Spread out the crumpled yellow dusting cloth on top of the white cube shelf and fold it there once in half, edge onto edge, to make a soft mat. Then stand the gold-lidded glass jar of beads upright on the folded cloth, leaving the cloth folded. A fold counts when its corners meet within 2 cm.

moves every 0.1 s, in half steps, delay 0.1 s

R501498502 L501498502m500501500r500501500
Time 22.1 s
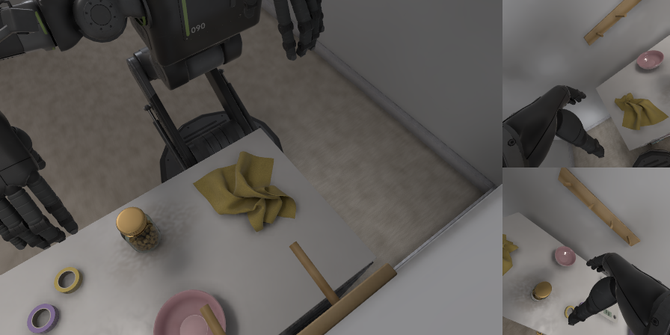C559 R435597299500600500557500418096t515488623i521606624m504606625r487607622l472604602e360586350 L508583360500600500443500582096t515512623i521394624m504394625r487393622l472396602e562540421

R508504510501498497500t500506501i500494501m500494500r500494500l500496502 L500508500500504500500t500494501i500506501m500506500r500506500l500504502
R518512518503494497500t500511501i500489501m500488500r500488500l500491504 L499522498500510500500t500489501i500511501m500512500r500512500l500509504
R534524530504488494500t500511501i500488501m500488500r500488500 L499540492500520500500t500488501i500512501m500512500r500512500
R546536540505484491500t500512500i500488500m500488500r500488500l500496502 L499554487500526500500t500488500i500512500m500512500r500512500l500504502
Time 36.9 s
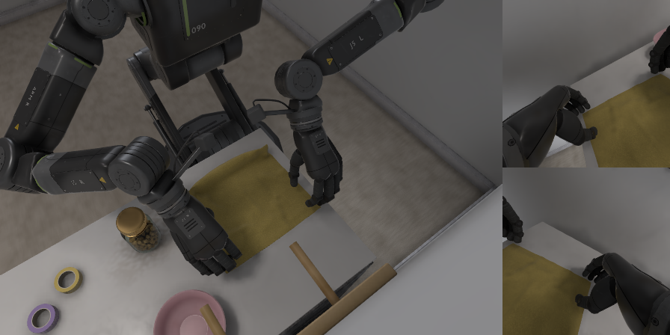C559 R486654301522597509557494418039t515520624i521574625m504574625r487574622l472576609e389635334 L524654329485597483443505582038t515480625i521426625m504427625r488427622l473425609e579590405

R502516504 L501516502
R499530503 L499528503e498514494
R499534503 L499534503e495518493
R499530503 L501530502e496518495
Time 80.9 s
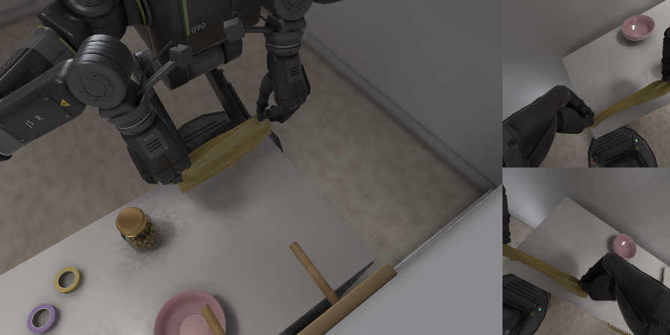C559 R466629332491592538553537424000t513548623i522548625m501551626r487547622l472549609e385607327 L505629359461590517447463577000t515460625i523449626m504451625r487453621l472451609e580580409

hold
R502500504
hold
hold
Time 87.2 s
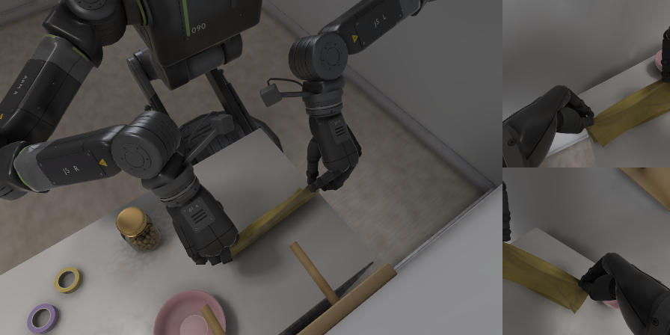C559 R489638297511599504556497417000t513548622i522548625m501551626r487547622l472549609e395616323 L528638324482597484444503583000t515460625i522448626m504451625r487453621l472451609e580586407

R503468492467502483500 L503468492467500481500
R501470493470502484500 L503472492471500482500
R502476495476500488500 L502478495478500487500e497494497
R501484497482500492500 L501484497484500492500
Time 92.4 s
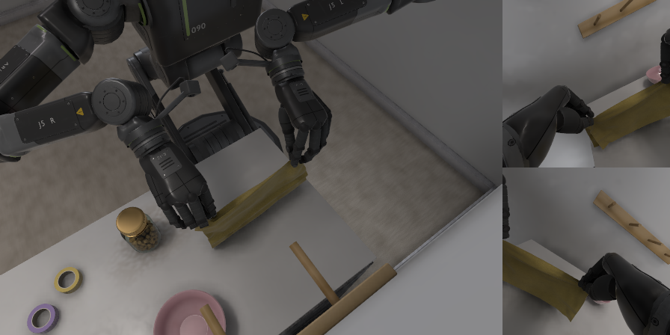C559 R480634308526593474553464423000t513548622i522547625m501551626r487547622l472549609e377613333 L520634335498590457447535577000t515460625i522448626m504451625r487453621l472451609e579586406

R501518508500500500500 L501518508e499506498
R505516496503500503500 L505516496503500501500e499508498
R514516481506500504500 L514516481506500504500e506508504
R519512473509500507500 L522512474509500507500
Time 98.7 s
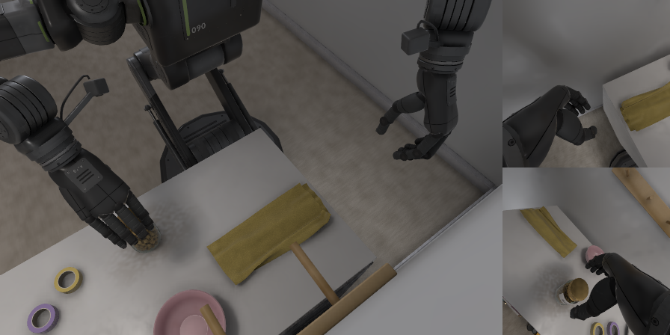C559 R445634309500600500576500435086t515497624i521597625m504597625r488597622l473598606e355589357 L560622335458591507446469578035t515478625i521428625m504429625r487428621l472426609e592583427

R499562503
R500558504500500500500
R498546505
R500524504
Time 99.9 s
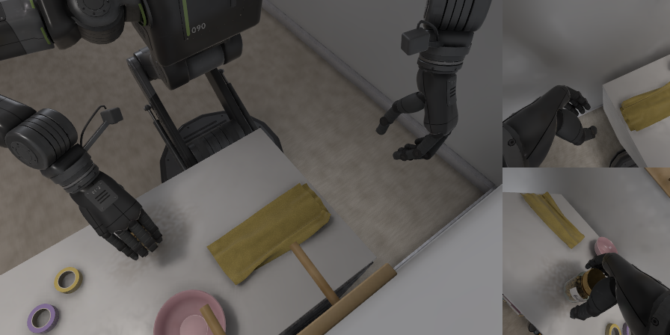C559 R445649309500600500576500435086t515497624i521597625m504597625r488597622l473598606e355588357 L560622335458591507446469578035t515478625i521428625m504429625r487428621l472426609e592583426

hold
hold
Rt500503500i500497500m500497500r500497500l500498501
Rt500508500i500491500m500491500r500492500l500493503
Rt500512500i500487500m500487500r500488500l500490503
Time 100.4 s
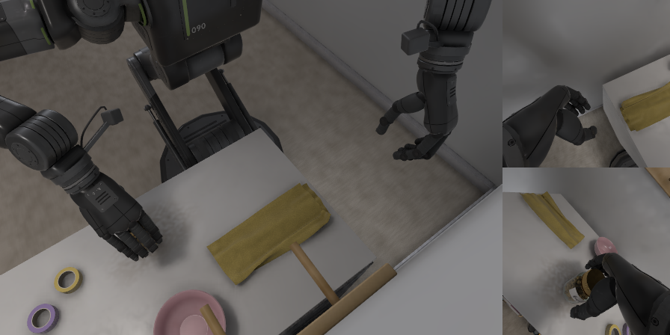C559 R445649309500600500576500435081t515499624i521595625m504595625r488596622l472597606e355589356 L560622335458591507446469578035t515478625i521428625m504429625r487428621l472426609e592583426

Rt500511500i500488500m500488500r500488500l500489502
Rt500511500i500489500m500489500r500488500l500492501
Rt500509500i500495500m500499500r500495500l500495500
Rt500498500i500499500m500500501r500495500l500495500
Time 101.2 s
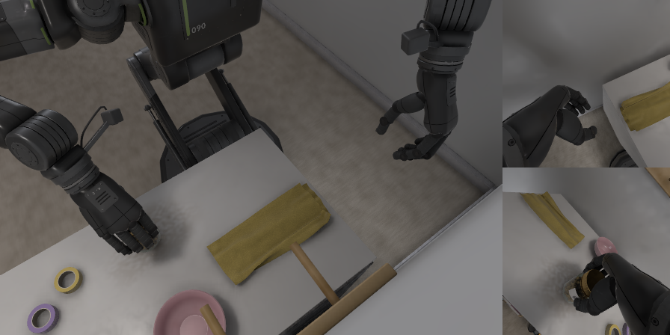C559 R445649309500600500576500435051t516514624i521579625m504581625r488576622l473578609e355589356 L560622335458591507446469578035t515478625i521428625m504429625r487428621l472426609e592583426

R500474504t501531493i499480497m501487498r500496500l500496500
R503452503t501527494i499481497m501488498
R517440504t500523496i500485498m501489499
R534440504t500519497i500487498m501492498
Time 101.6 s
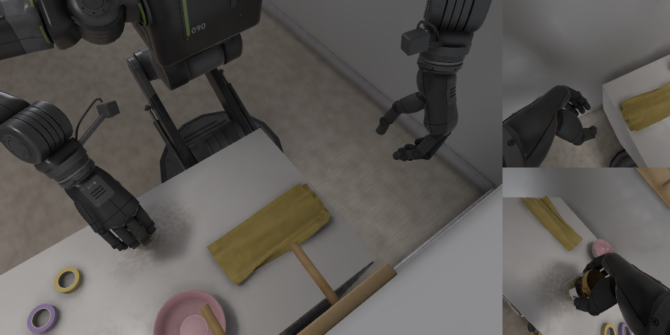C559 R445643309500600500576500435051t516514624i521579626m504581626r488574622l472574609e355588357 L560622335458591507446469578035t515478625i521428625m504429625r487428621l472426609e592583426

R562458505t500515498i500489499m501493499
R585480507t500513498i499491499
R598494508t499512499
R605496509i499492499m500494499e598572406
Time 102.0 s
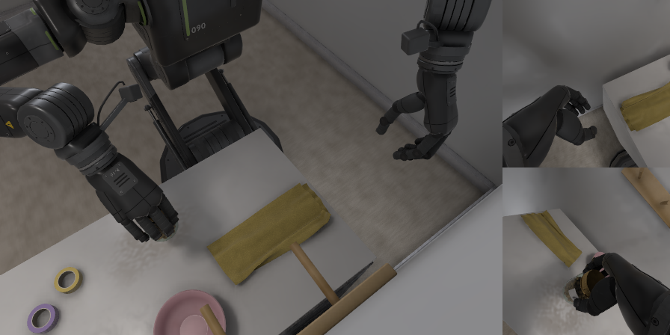C559 R460636310500600500576500435052t515513624i521579626m504580626r488573622l472574609e363598345 L560622335458591507446469578035t515478625i521428625m504429625r487428621l472426609e592583427

R603494510t500515498i499491499
R606494511t501518498m500494499
R604496512t501519497i499490498
R606498511
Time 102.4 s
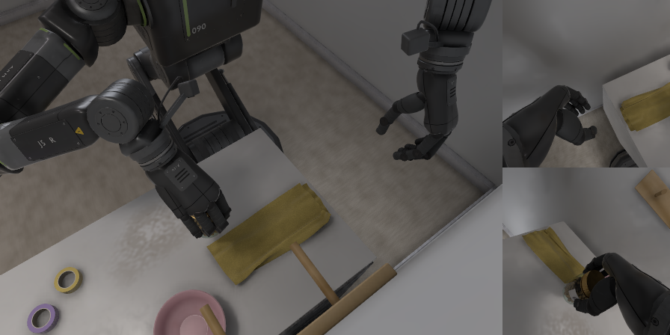C559 R482636311500600500576500435052t515512625i521578626m504580626r488573622l472574609e385611327 L560622335458591507446469578035t515478625i521428625m504429625r487428621l472426609e592583427

R601498509t501518498i500490499
R594502507t500517498
R575518509
R551534508
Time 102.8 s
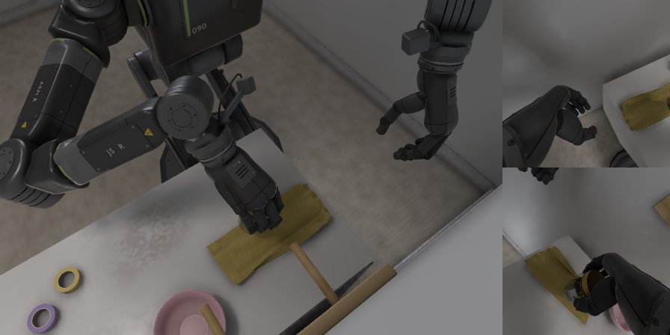C559 R503637313500600500576500435052t515513625i521578626m504580626r488573622l472574609e409617319 L560622335458591507446469578035t515478625i521428625m504429625r487428621l472426609e592583427

R523538504
R507534501t500516498i499491499
R498528501
R499520503t500515498
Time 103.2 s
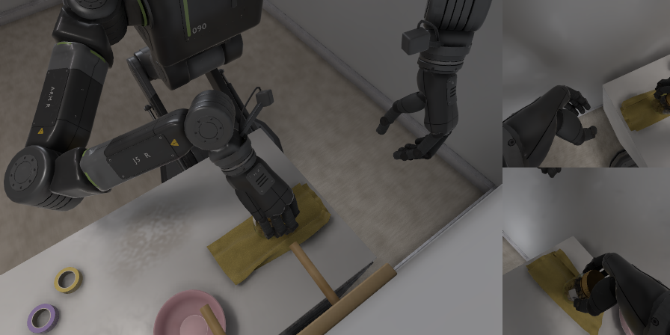C559 R508645313500600500576500435052t515513625i521578626m504580626r488573622l472574609e414621319 L560622335458591507446469578035t515478625i521428625m504429625r487428621l472426609e592583427

R499510503
hold
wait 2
R498498501t500508499i500496499m500497499
Rt500501500i500499500m500499500r500499500
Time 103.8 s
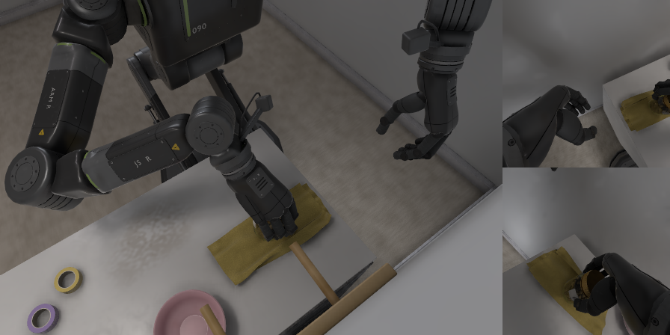C559 R507648313500600500576500435052t515512624i521578626m504580626r488573622l472574609e414623320 L560622335458591507446469578035t515478625i521428625m504429625r487428621l472426609e592583427

Rt500499500i500501500m500501500r500501500l500501500
Rt500499500i500502500m500502500r500502500l500502500
Rt500499500i500502500m500503500r500503500l500503500
Rt500498500i500503500m500503500r500504500l500504500
Rt500493500i500508500m500507500r500512500l500512500
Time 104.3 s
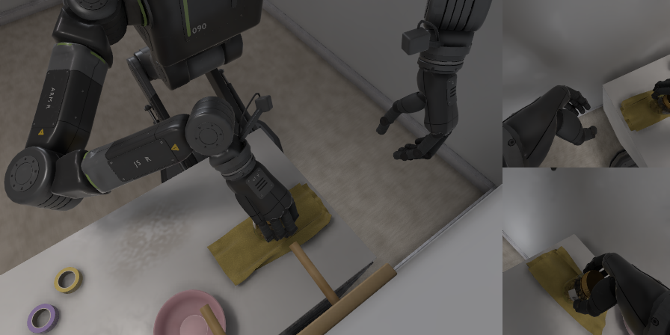C559 R507648313500600500576500435057t515510624i521581626m504582626r487575622l472576609e413623320 L560622335458591507446469578035t515478625i521428625m504429625r487428621l472426609e592583427

Rt500490500i500512500m500510500r500516500l500517498
Rr500514499
Rt500496500l500506498
Rr500503500
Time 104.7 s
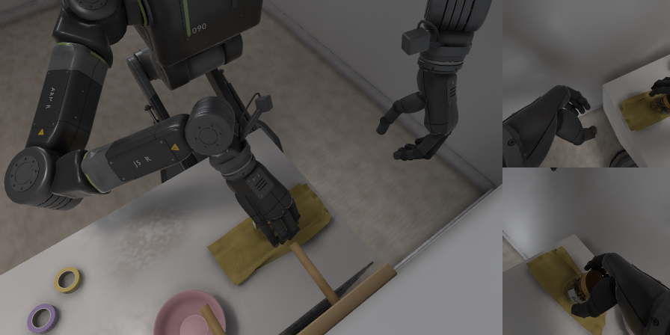C559 R507648313500600500576500435077t515501625i521592626m503592626r487591622l472593608e413623320 L560622335458591507446469578035t515478625i521428625m504429625r487428621l472426609e592583427

hold
R499488503
R499468503
R501448502e509472490
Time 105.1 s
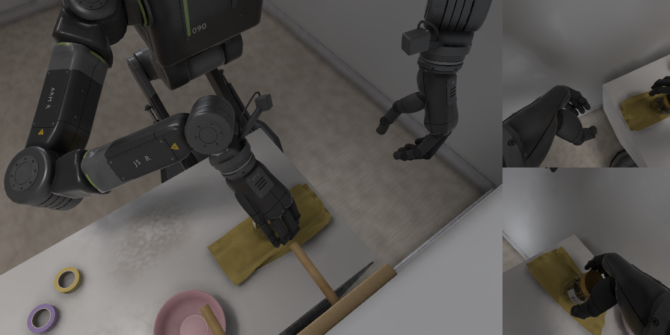C559 R507647313500600500576500435079t515500625i521593626m503593626r487594622l472595607e413623320 L560622335458590507446469578035t515478625i521428625m504429625r487428621l472426609e592583427

R501434502
R498428501
R494426500
R478432494
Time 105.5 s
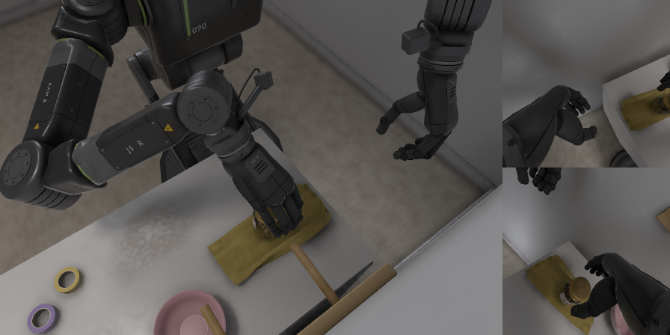C559 R507633313500600500576500435079t515500625i521593626m503593626r487594622l472595607e416616318 L560622335458591507446469578035t515478625i521428625m504429625r487428621l472426609e592583427

R453446485
R433458479
R427466475
R437474478
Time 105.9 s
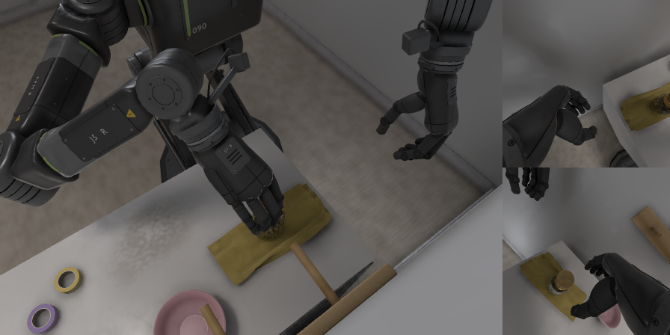C559 R497622310500600500576500435079t515500625i521593626m504593626r487594622l472595607e410611317 L560622335458590507446469578035t515478625i521428625m504429625r487428621l472426609e592583427

R453480485
R471486492
hold
R498498501
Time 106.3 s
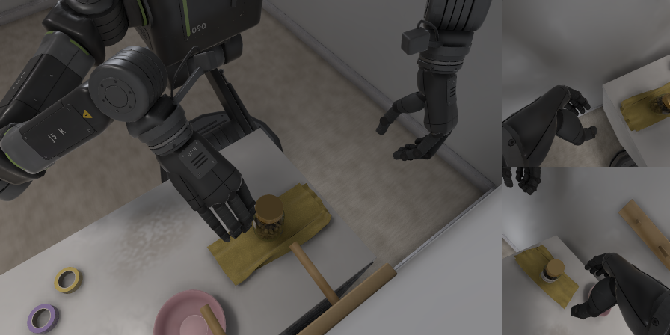C559 R488619306500600500576500435079t515500625i521593626m504593626r487594622l472595607e400609320 L560622335458591507446469578035t515478625i521428625m504429625r487428621l472426609e592583427

hold
hold
hold
hold
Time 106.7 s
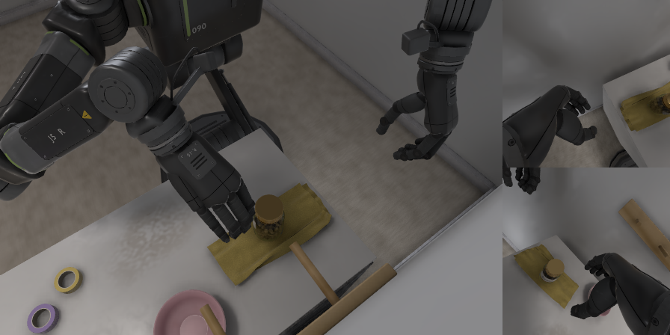C559 R488619306500600500576500435079t515500625i521593626m504593626r487594622l472595607e400609320 L560622335458591507446469578035t515478625i521428625m504429625r487428621l472426609e592583427

hold
hold
hold
hold
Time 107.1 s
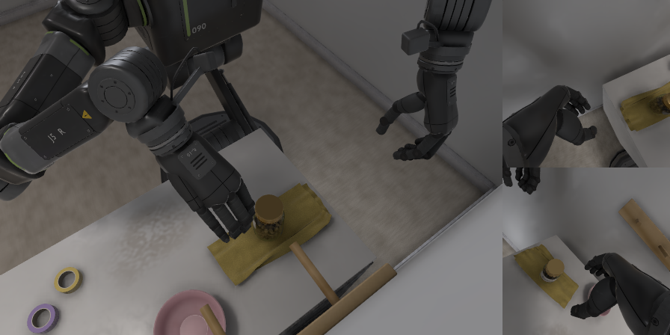C559 R488619306500600500576500435079t515500625i521593626m504593626r487594622l472595607e400609320 L560622335458591507446469578035t515478625i521428625m504429625r487428621l472426609e592583427

done
